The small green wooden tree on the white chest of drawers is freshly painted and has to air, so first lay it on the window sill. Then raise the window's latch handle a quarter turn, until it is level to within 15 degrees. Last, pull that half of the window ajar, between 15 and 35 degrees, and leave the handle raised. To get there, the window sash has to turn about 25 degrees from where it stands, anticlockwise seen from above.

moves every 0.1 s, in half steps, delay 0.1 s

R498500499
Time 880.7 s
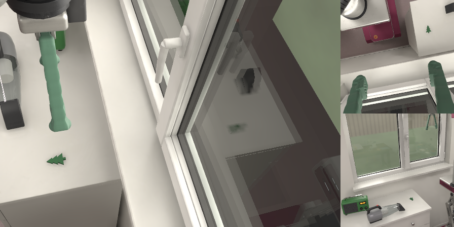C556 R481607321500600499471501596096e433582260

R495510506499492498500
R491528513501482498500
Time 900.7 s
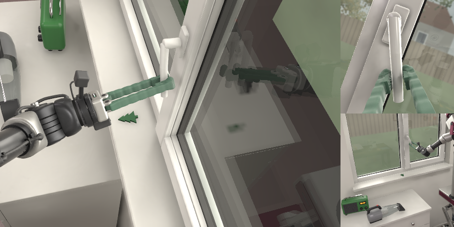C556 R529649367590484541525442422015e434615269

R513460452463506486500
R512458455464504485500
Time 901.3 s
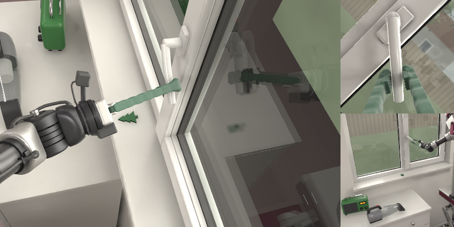C556 R531644360588492546517414453014e431614256

R506446471464502484500
R503444474464502484500
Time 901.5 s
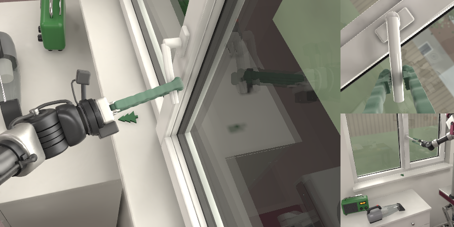C556 R532641358588494547513407465014e430614253

R501442477464502484500
R501444481466500485500
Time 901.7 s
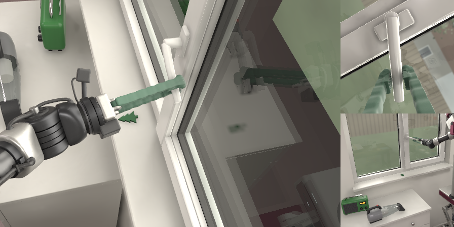C556 R532639357588496547510404474014e429614250

R499446484471500486500
R498442486477500486500
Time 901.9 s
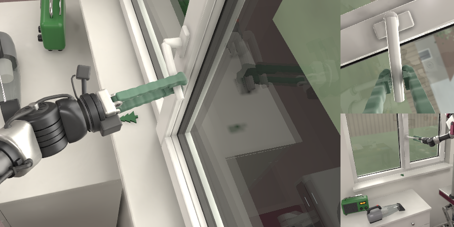C556 R532635356588500548506401490014e428614248

R499448488482502489500
R497458490489500491500
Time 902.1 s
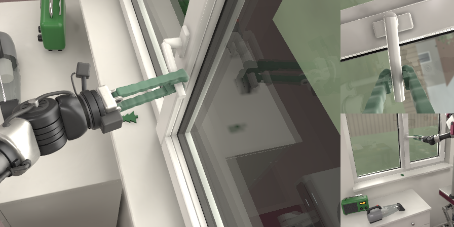C556 R533633356588502548503400498013e427614247

hold
hold
